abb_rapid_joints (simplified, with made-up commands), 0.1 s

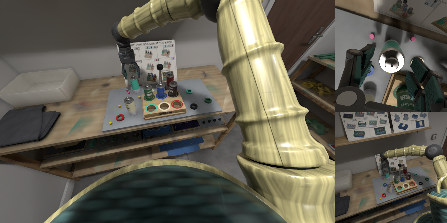R joints 125 -5 50 73 -40 -68 44, 793 204 977, 1 0 -100, 18 -98 0, 68. Torso joints 533. Camera 127 -3 1378, 65 -2 -76, -4 -100 0
MoveAbsJ [125.4,-4.5,49.8,73.3,-40.0,-67.7,43.8], v10, fine, tool0;
g_MoveTo 68.1;
Set_torso [532.9];

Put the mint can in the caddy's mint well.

MoveAbsJ [124.5,-4.9,48.7,74.2,-40.4,-65.6,44.1], v150, fine, tool0;
